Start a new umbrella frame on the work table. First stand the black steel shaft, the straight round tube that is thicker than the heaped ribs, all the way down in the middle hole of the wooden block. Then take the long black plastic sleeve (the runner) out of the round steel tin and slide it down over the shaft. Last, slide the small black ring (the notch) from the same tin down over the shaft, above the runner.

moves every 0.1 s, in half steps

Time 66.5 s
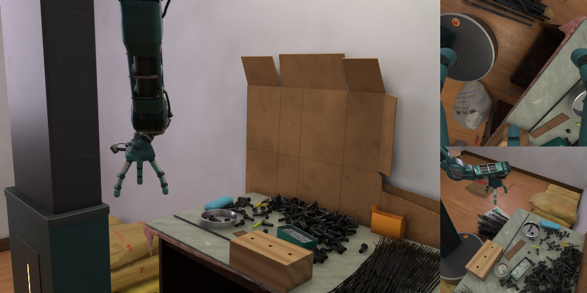C511 R437595570500600500574500567148t500416653i573542653m427542653e453530516

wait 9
R501502502500498500500
R510508507503492498500t500506500i495497500m505497500
R520516518509484496500t500512500i490494500m510494500
R534524527514472495500t500511500i490494500m510494500
R546530533517460493500t500509500i491495500m509495500
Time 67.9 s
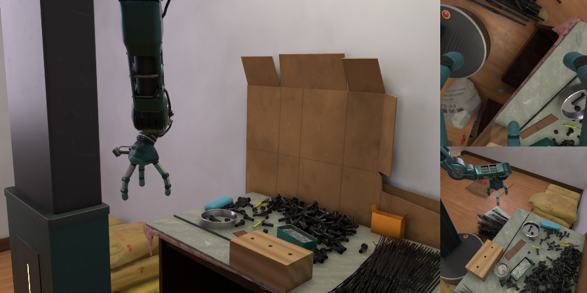C511 R441598573502600506566494575130t500427653i563537653m437537653e453529518

R557528538517452490500t500506500i491495500m509495500
R561524537516448491500t500505500i491495500m509495500
R563514533514446492500t500505500i491495500m509495500
R565506525510444493500t500507500i491495500m509495500
R564494520507444493500t500508500i490494500m510494500
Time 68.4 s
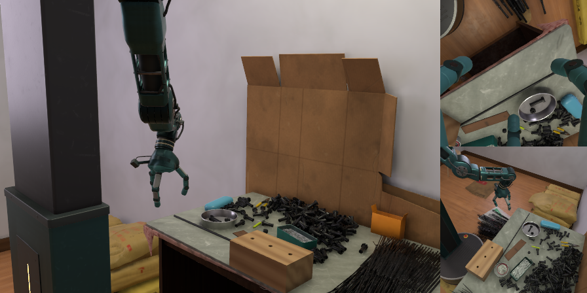C511 R457603582502598520524480595103t500436653i550529653m450529653e457525524

R563488516503444493500t500508500i490494500m510494500
R564480513501442494500t500508499i490494498m510494498
R564476510498442494500t500508500i490494493m510494493
R565470508497442492500t500508500i490494488m510494488
R563468506495444494500t500510499i489494486m511494486
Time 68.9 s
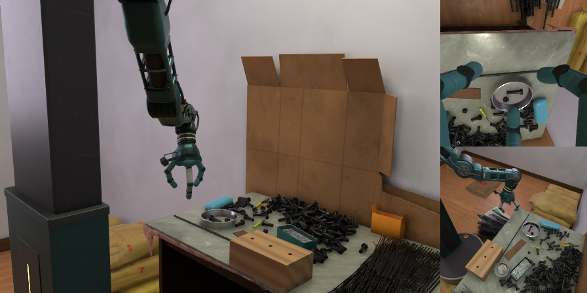C511 R473598586497598520473479594069t500449653i534519646m466519646e462522527

R564464503493444493500t500512493i490494491m510494491
R564460503493444493500t500512489i491495495m509495495
R563458502493444493500t500512486i498499498m502499498
R560458501491444491500t500511490i497498499m503498499
R562456500490444490500t500509495
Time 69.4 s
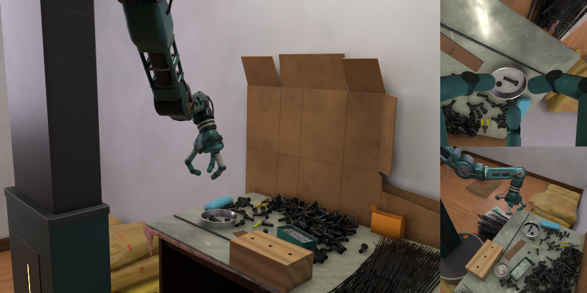C511 R490588586494599511430488570040t500469638i523514636m477514636e467521528

R559456500489444491500t500506499
R556458499490448493500t500496503i497498499m503498499
R548462498490454493500t500502499i488493493m512493493
R538472498493466493500t500503499i500500501m500500501
R526480499495476494500i503502502m497502502
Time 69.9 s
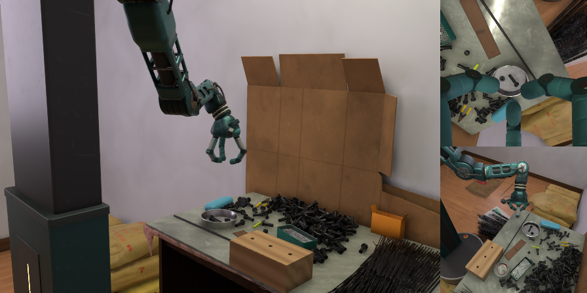C511 R504577586499600501406498535024t500474637i515509633m485509633e470520528

R512490499498488497500
hold
R500500500500500500500
hold
hold
R500506500
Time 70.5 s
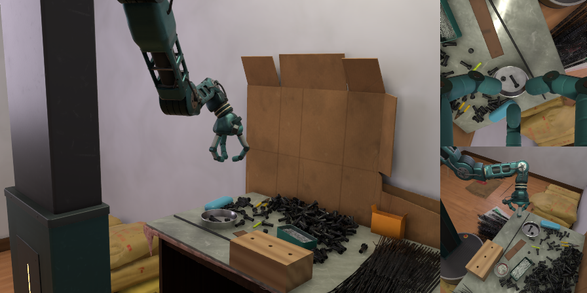C511 R505576586500600500404500530032t500476637i521512636m479512636e470520528

R500516500e500516500
R499526498e499530498
R499536498e499540498
R500544500e500540500
R500554500e500542500
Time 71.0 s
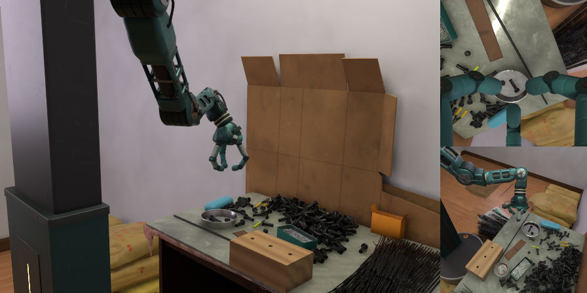C511 R505585586500600500405500530032t500476637i521512636m479512636e470527528

R501552502e500542500
R500544500e500544500
R500540500e500544500
R500542500e500544500
R500544500e500544500
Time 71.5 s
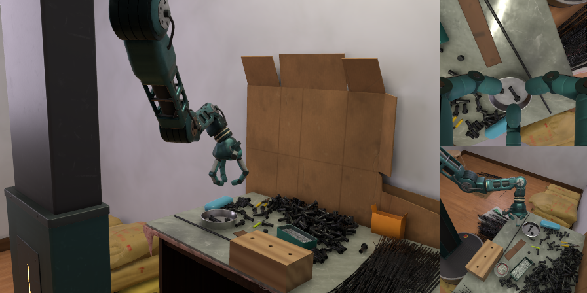C511 R505598586500600500405500530032t500476637i521512636m479512636e470539528

R500544500e500544500
R500542500e500544500
R500542500e500544500
R500544500e500544500
R500546500e500544500
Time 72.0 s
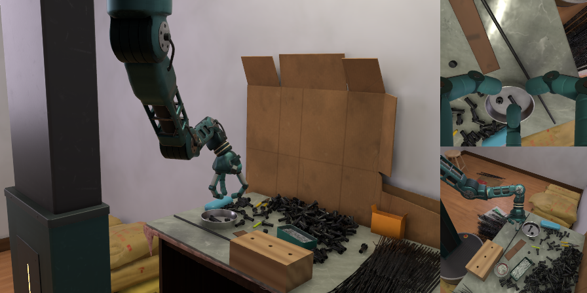C511 R505609586500600500405500530032t500476637i521512636m479512636e470550528

R500544500e500544500
R500542500e500544500
R500542500e500544500
R500542500e500544500
R500542500e500544500
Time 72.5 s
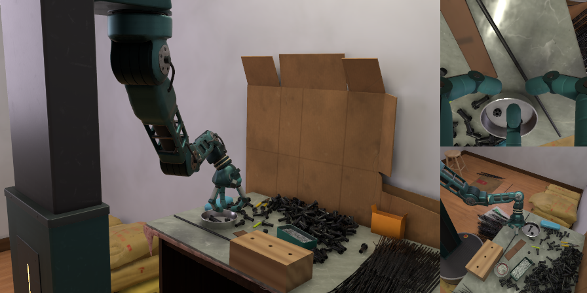C511 R505620586500600500405500530032t500476637i521512636m479512636e470562528

R500544500e500544500
R500544500e500544500
R500540500e500544500
R500532500e500544500
R500522500e500534500
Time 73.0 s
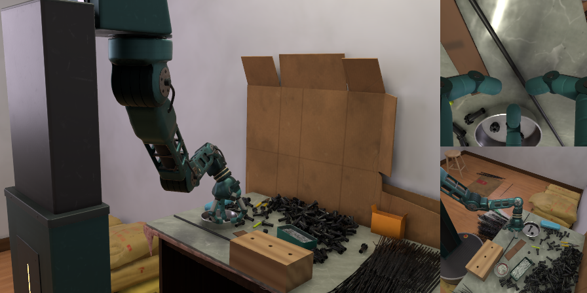C511 R505630586500600500405500530032t500476637i521512636m479512636e470573528

hold
hold
hold
hold
R502516499
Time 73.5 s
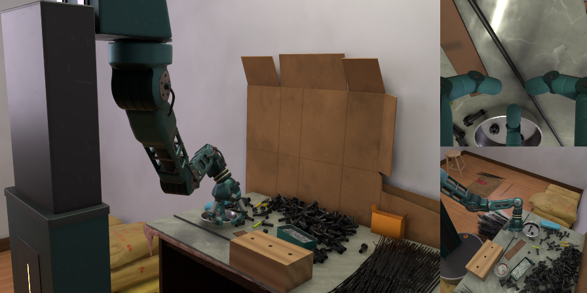C511 R505631586500600500405500530032t500476637i521512636m479512636e470575528

R502530499
R500542497
R500546497
R500542497
R500534500
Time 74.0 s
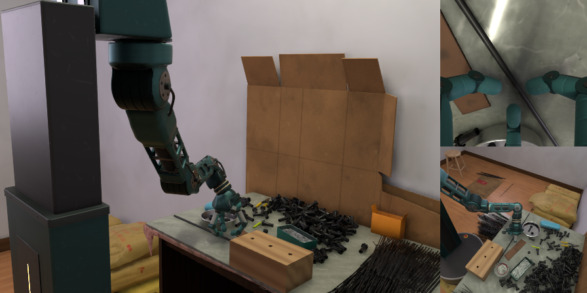C511 R505642586500600500405500530032t500476637i521512636m479512636e470575528

R501526502
R500520500
R500510500
hold
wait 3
R500504500
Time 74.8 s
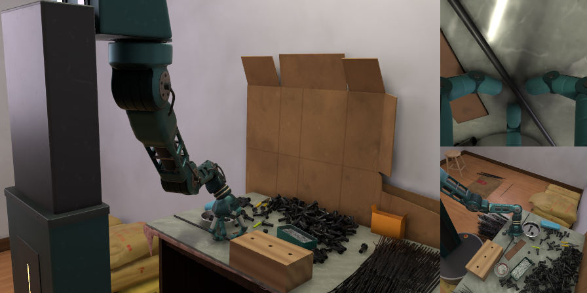C511 R505645586500600500405500530032t500476636i521512636m479512636e471574529

R500506500
R500506500
Rt500505500i496498500m504498500
hold
hold
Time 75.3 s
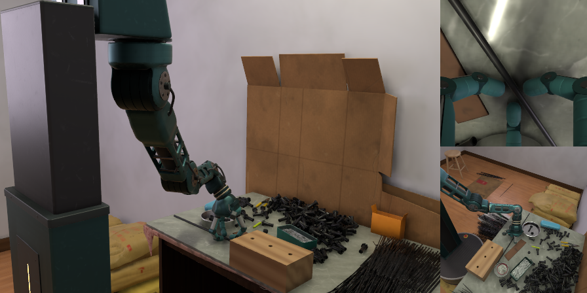C511 R506645586500600500405500530025t500480636i518511636m482510636e471574529

R499506498t500503501i496498501m504498501
Rt500503501i496498501
Rm504498501
Rt500504500i496498500m504498500
Rt500504500i496498500m504498500
